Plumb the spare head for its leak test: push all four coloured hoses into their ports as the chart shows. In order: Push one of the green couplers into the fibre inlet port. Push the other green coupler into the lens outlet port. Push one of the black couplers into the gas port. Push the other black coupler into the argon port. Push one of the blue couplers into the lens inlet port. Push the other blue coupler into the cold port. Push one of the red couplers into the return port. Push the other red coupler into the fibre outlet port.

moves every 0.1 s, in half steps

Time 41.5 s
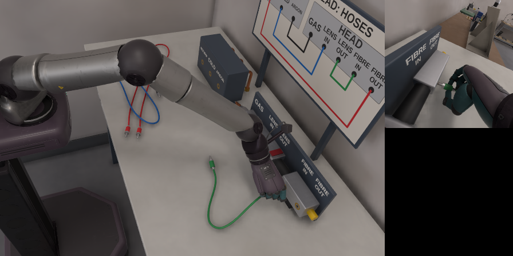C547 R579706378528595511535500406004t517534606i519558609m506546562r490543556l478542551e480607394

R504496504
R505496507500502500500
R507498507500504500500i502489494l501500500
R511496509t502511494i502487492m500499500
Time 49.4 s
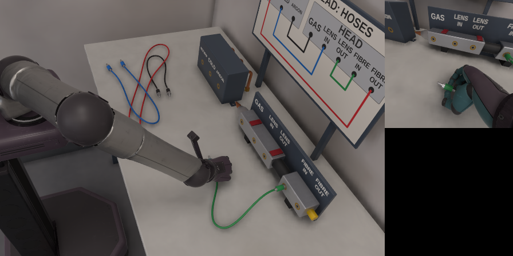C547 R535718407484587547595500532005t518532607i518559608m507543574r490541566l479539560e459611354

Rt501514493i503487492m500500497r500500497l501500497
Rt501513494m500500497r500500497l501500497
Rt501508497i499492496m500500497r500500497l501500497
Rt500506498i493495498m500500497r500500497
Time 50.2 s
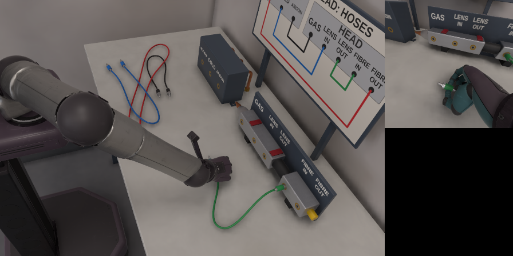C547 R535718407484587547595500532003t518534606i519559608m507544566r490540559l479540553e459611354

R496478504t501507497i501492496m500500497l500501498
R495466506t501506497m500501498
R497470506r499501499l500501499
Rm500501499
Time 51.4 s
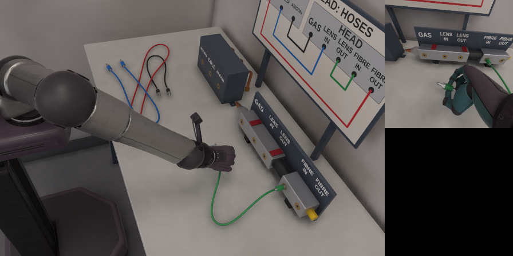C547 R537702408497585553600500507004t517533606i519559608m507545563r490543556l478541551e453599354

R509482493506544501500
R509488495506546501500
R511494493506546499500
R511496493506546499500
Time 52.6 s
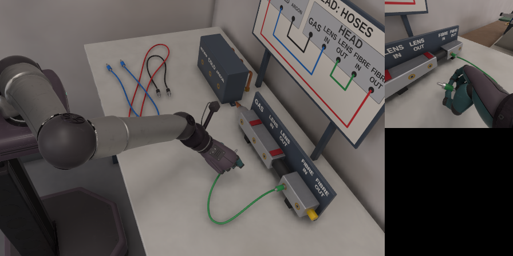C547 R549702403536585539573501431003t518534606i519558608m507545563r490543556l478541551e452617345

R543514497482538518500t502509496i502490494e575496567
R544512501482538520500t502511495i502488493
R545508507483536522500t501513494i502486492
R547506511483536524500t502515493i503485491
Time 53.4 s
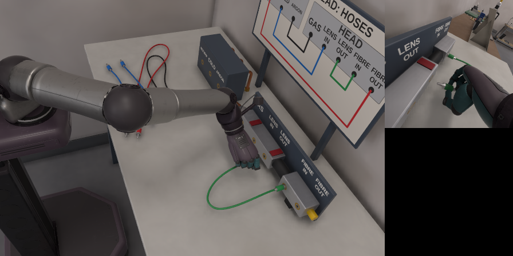C547 R564706405524597511540500408003t517534606i519558608m507545563r490543556l478542551e476619371

R511498507t502507497i502492496
hold
hold
hold
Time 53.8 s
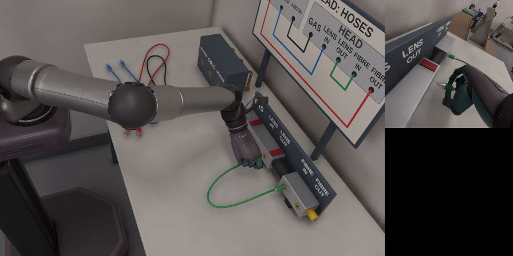C547 R565706405522597509537500407003t518534606i520558608m507545563r490543556l478542551e478621375

hold
hold
R504498498
R511500495
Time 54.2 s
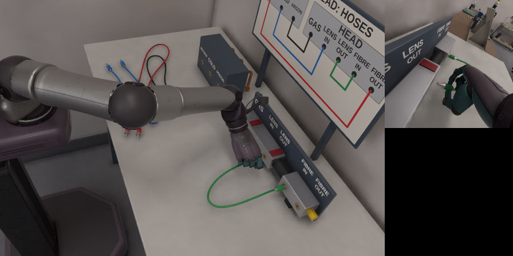C547 R566706405522597509537500407003t518534606i520558608m507545563r490543556l478542551e478621375

R512500497
R512500501
R510498503
R508498503
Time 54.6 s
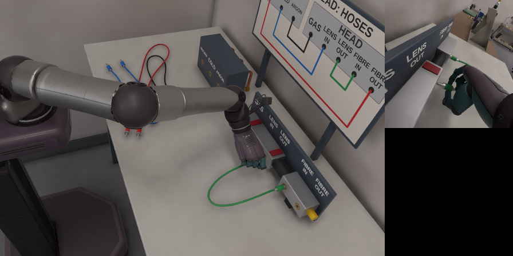C547 R568706405522597509537500407003t518534606i520558608m507545563r490543556l478542551e479622376

R506498505498504500500
R503498506498508502500
hold
R500496502500504500500
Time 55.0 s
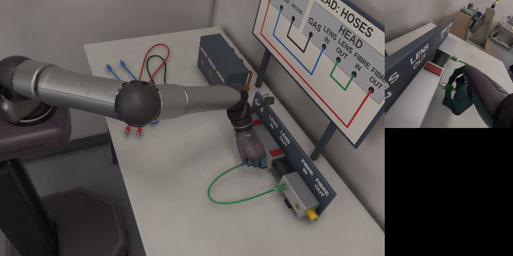C547 R569706406521597507534500406003t518534606i520559608m507545563r490543556l478542551e480623379

Rt502508496i500490494
Rt502507497i500491495
R498498500
Rt502509496i502490494
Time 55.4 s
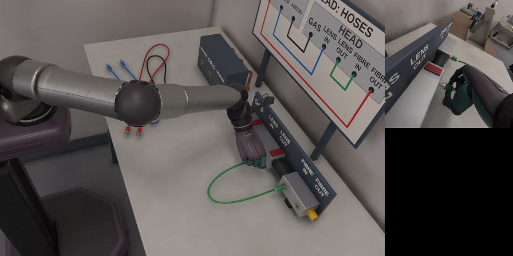C547 R569706406522597508534500406004t518533606i518558608m507545563r490543556l478542551e480623379

Rt502511495i502488493
Rt503513494i503486492
R498498498t503515492i503485490
Rt503516491i504484489
Rt503517491i504483489
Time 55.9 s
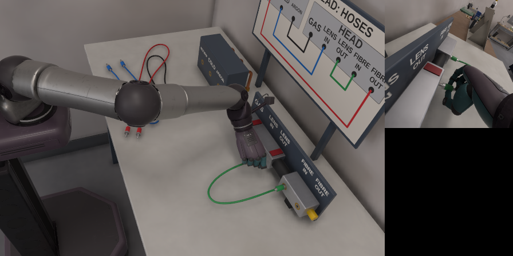C547 R569706406522597508534500406003t518534606i519558608m507545563r490543556l478542551e480623378

Rt502513494i502487492
hold
Rt503515492i503485490
Rt503511495i501488493
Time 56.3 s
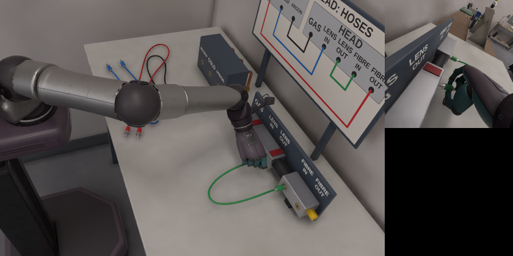C547 R569706406522597508534500406003t517534606i520558608m507545563r490543556l478542551e480623378

Rt502507497i500492495
R500498502500504500500
R499498506500512498500i500491495
R499498508500518498500t502509496
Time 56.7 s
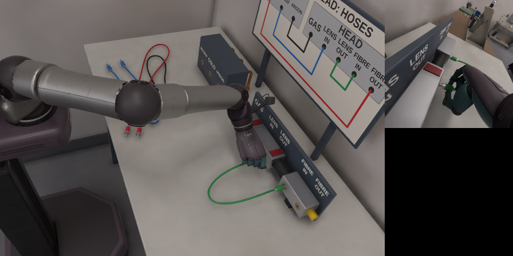C547 R569706406522597507531500405004t517533606i518558608m507545563r490543556l478542551e480623379

R501498508500520498500t503510495i502489494
R503498508500516500500t503512494i502487492
R507498507500510500500t503514493i502486491
R509498507500506500500t504515492i503484490
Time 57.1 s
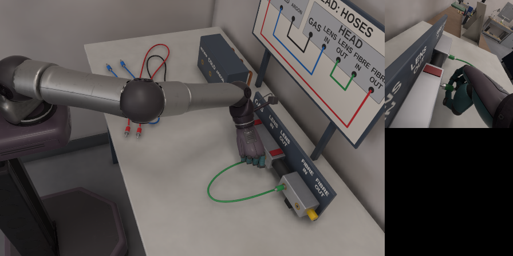C547 R569706407523597505522500402003t517534606i519558608m507545563r490543556l478542551e482624383

R509498507500504500500t504517491i503483489
R511498509500506500500
R513498512500508500500
R515498514500510500500
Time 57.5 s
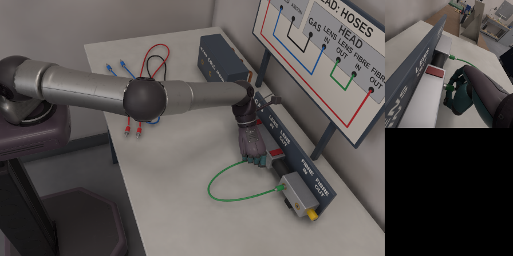C547 R571706408523597504518500402003t516534605i518558608m507545563r490543556l478542551e483626386

R515496514500512498500
R515496514500510498500
hold
hold
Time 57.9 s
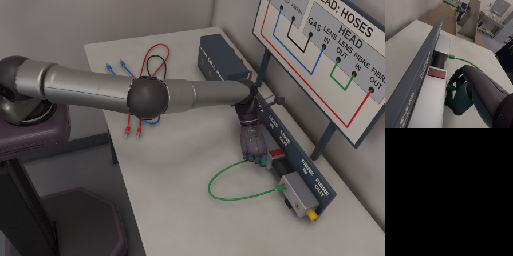C547 R572706408524597503512500401002t514535605i518559608m507545563r490543556l478542551e484627389

Rt505516492
hold
hold
R500496502500488500500
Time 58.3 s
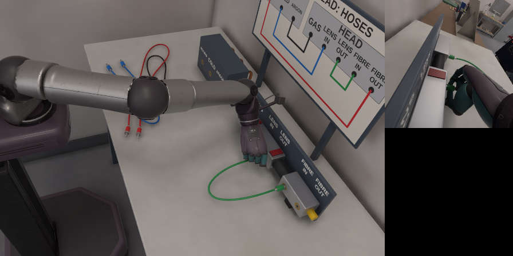C547 R572706408524597503511500401002t513535605i518559608m507545563r490543556l478542551e484627389

R492496497500478500500
R487496492500472500500e483484456
R485496490500476502500e483490458
R485496492500484502500t503514492i503484491e487492470
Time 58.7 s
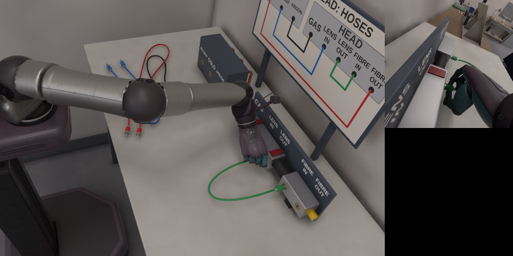C547 R571706408523597506525500403003t517534606i518558608m507545563r490543556l478542551e482625383

Rt502516491i503484490
Ri503483489
Rt501517490
Ri502483489
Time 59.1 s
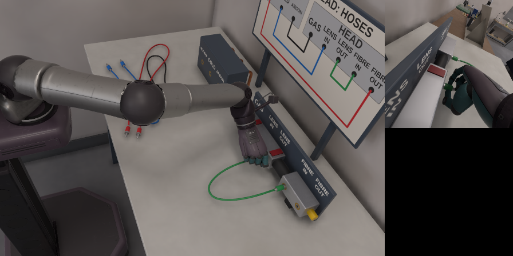C547 R571706408523597507528500404003t518534606i520558608m507545563r490543556l478542551e482624381

R493498495t500513493i501487492
R496498498t500505498i500495498
R500500500t500499500i500501500
Rt500497500i499503500
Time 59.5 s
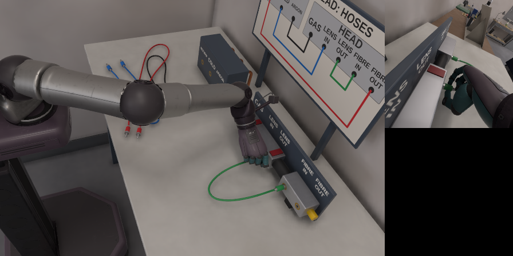C547 R571706407522597507528500404005t518533607i520560609m507545563r490543556l478542551e482625382

R500500502t500495500i500504499
R500500502t499492500i498509499m500499505r500498504l501498503
Rt499493501i498507499m500499506r500499503l501497504
Rt499498500i498504500m500500506r500498506l500499504
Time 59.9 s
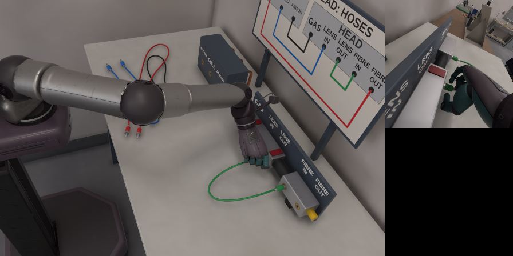C547 R571706407522597507528500404017t517524607i518568608m507544568r490541559l478540554e482625382

R498498500i499500500m500500506r500499504l500499502
Rt500502499m500500505l500500502
Rm500500504r500500502
Rr500500502l501500502
Rr500500502
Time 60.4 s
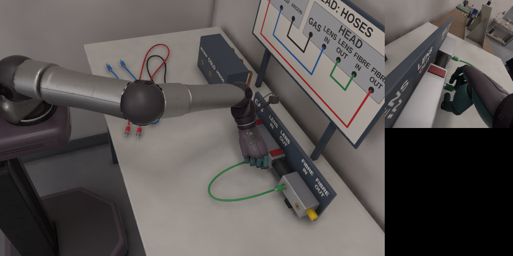C547 R571706408523597507528500404015t517526606i518568608m507544574r490540564l478540557e482625382

Rr500500502l500500502
R498498502r500500502l500500502
hold
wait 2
R484474496
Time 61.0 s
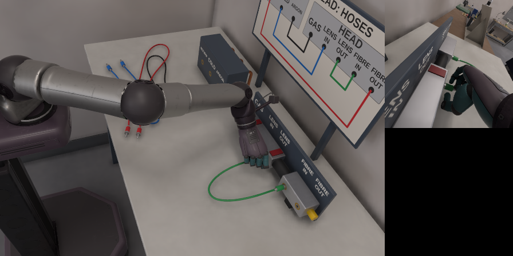C547 R571706408522597507528500404015t517526606i518568608m507544574r490540566l478539559e482625382

R468452496500502498500
R444430512500510496500
R425428536500520496500
R416440567503532494500
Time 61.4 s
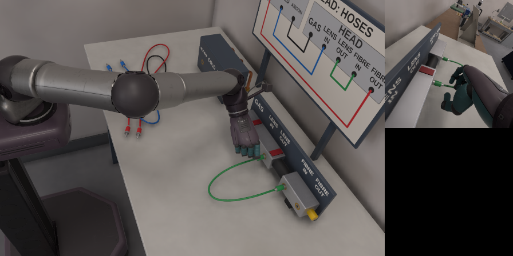C547 R562695411525597505521500402015t517526606i518568608m507544574r490540566l478539559e479617379

R411456591501542492500
R410472604501548490500e519490561
R409480610499548490500e524502571
R411484613499550492500e523498585
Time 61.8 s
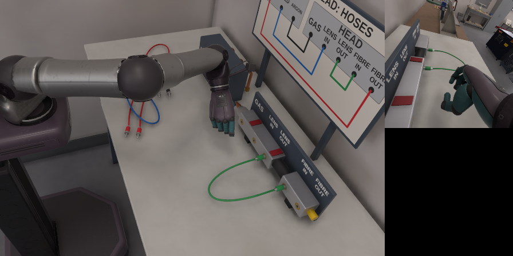C547 R546690428532595498493500400015t517526606i518568608m507544574r490540566l478539559e481613388

R411488613499550492500e518478609
R411492613497550492500e508462628
R409496612497550492500e499458637
R411496613495550491500e490464642
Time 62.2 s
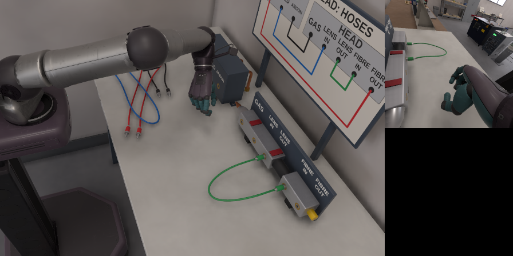C547 R531689447535593487464500407015t517526606i518568608m507544574r490540566l478539559e482607408

R411498613495550491500e482472643
R411500613495550491500e478488636
R413502613495550491500e473500630
R413504611495548491500e479520616
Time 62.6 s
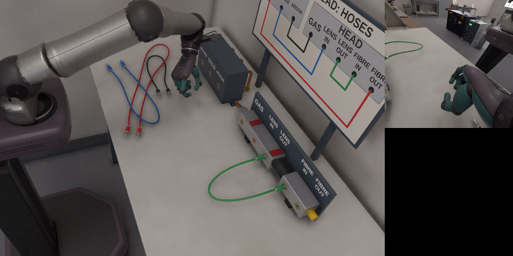C547 R515689466534590473438500422015t517526606i518568608m507544574r490540566l478539559e478604432

R413508611493548493500e482538605
R413516609493550493500
R415522607493550495500
R418530605493548495500
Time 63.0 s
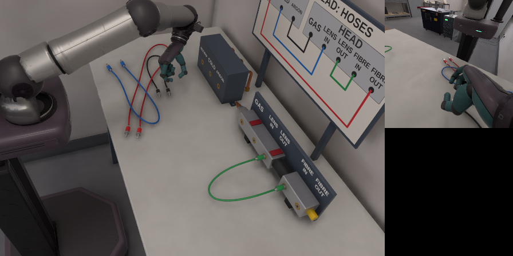C547 R500692485527587459417500444015t517526606i518568608m507544574r490540566l478539559e475612449

R420538602493548495500
R428552588491550495500e470582583
R440562572490548497500e468582571
R461564538492540497500e483572544
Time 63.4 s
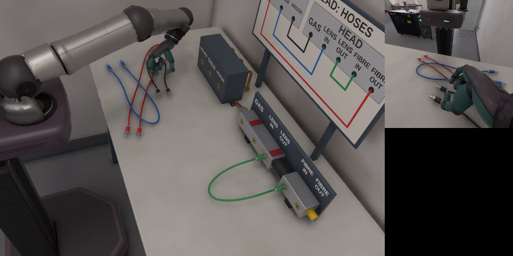C547 R487701500516584447404499471015t517526606i518568608m507544574r490540566l478539559e470625464

R483560510494530497500
R495540493498518498500
R499520492
hold
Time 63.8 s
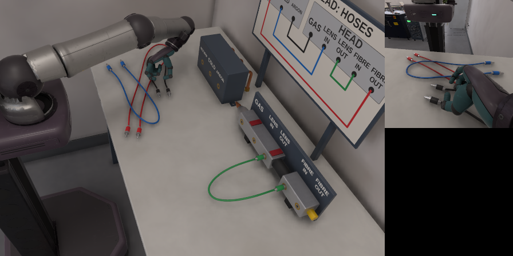C547 R486708500511582444402500481015t517526606i518568608m507544574r490540566l478539559e470632466

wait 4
R500498496
R501498494
hold
hold
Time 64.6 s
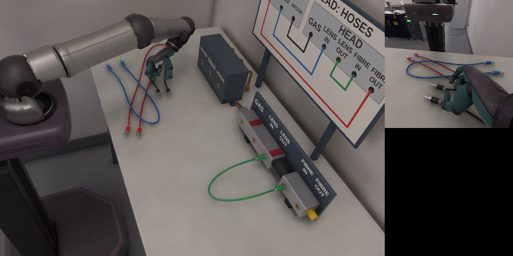C547 R486708500511582445402500481015t517526606i518568608m507544574r490540566l478539559e470632465

hold
hold
Re493496507
Re488492517
Re483488522
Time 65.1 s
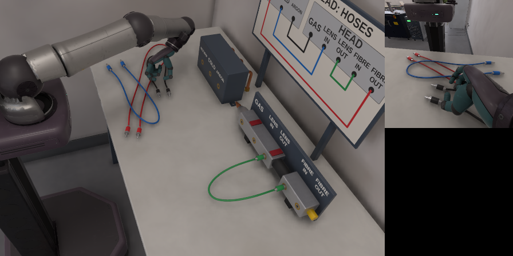C547 R486708500511582445402500481015t517526606i518568608m507544574r490540566l478539559e469631466

R498498498e479484522
Re481488522
hold
hold
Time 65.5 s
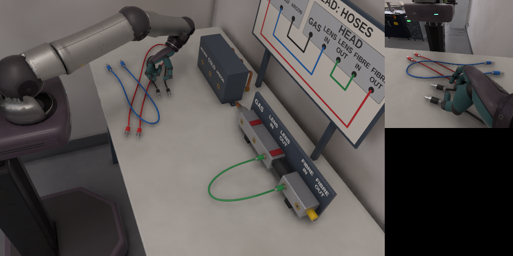C547 R486708500511582445402500481015t517526606i518568608m507544574r490540566l478539559e466629469

hold
R498498496500502502500
R495498489503500508500
R492500483506500517500e521512478
R487502474511498525500e533512459
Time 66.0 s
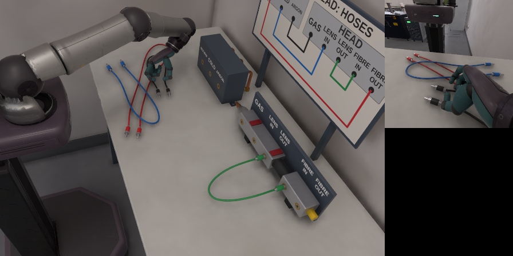C547 R485708499507584446402496481015t517526606i518568608m507544574r490540566l478539559e468629468

R482506468514498532500e542520448
R480514462518496536500e541520440
R482522460520494533500e539522438
R497530470519496510500e531512457
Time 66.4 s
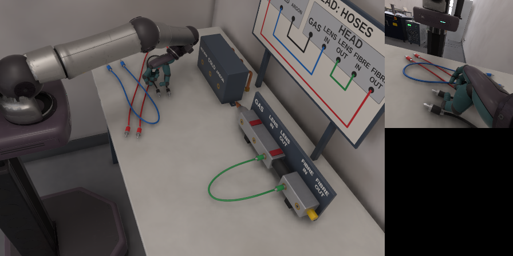C547 R482711493491588454405479477015t517526606i518568608m507544574r490540566l478539559e475632458

R510534485514498487500
R513528495509500473500
R510524497507500471500t499498501
R508522497507500477500
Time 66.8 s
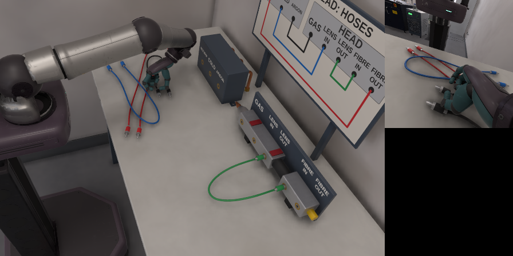C547 R483715493502592461404491475011t519530605i518568608m507544574r490540566l478539559e477627454

R509520495506500483500t497495502
hold
Rt496494502
Rt495495502
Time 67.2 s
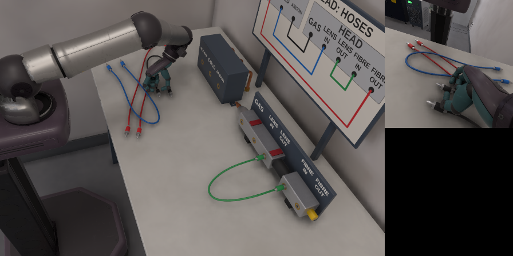C547 R485716493511593464403502475015t519526606i518568608m507544574r490540566l478539559e477623452

Rt495496501
hold
R503510494t494497501
R502498496492500503500
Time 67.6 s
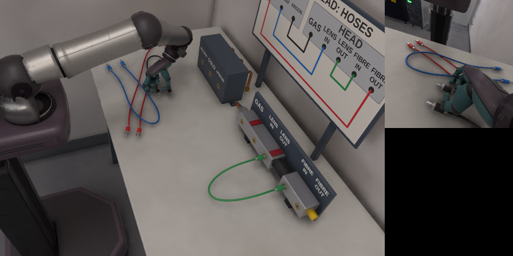C547 R485716493511593464403502475016t519525607i518568608m507544574r490540566l478539559e477623452

R502484502484500502500t494498501
R502474518474502499500t495499500
R500470534470502499500t498500500
R497474540474500497500t503502499
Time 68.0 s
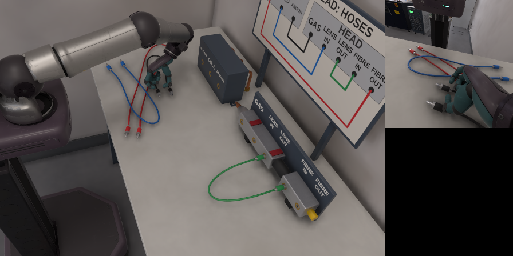C547 R485712495511588453403499475017t513524607i518568608m507544574r490540566l478539559e474627459

R498480534478500498500t504502499
R500488520
R499494508t502501500
Rt501501500
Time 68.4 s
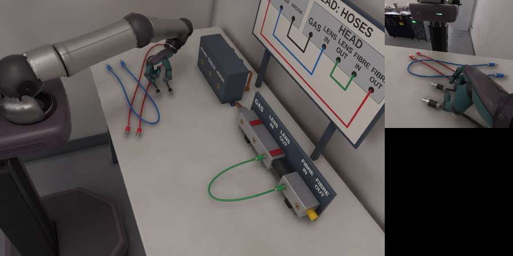C547 R485709500512583445403498476016t517526606i518568608m507544574r490540566l478539559e469633467

hold
hold
R497502492506498497500t500501499i500498499
R496504485513498495500t500504499i500495499m500500498r500500498l501500499
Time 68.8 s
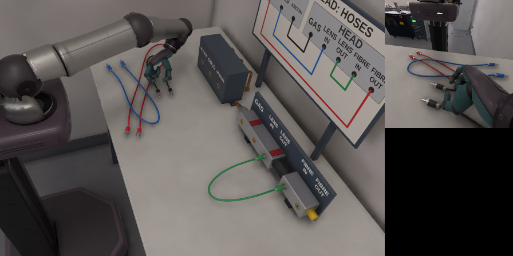C547 R485710499513583446403499475014t517527606i518566607m507544574r490540566l478539559e469632466

R495506475519498494500t500501500i500498500m500499500r500500499l501500500
R493508469525500493500t500504499i500497499m500500498r500500498l500500499
R494516465525500493500t500500501i500501501m500500501r500500501l500500501
R494524467523500497500
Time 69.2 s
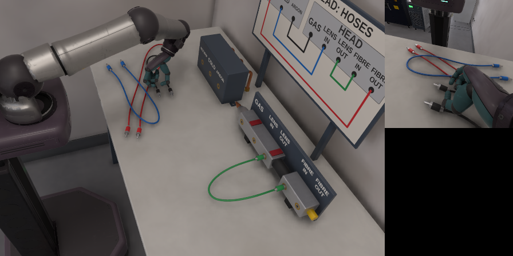C547 R485713495517589458403507475010t517530606i518564607m507544573r490540565l479539559e474622457

R497530473514500498500t500498501i500502501
R498530482
R499520490
hold
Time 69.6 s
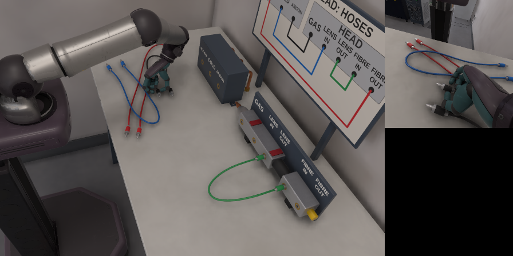C547 R484717492518591462403508475012t517528607i518566608m507544574r490540566l479539560e476621453

hold
R500504496t500505500i500495500
R502506496
R502508496i500495500
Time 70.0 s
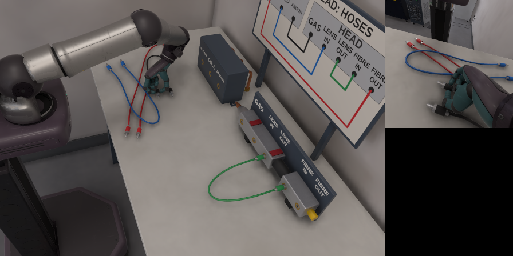C547 R485718492517591462403508475006t517532607i518562608m507544574r490540566l479539560e476622453

Ri500495500
Rt500499499i500498499
Rt501506496i501493497m500500498r500500498l500500498
Rt502513493i503488494m500500497r500500497
